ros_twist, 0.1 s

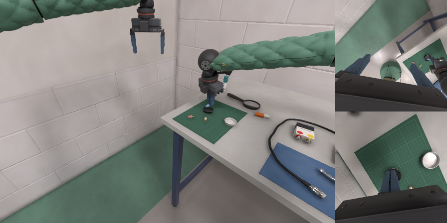R 800 -114 47, 14 -20 -97, -82 -57 0, 1. L 828 184 269, 0 0 -100, 0 -100 0, 110. Camera 152 12 411, 83 11 -55, 13 -99 0

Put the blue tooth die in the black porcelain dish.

right_twist: {linear: {x: -0.009, y: 0.001, z: -0.034}, angular: {x: 0.00, y: 0.00, z: 0.00}}
right_gripper: {position: 0.000}
left_twist: {linear: {x: 0.000, y: 0.000, z: 0.000}, angular: {x: 0.00, y: 0.00, z: 0.00}}
left_gripper: {position: 0.110}
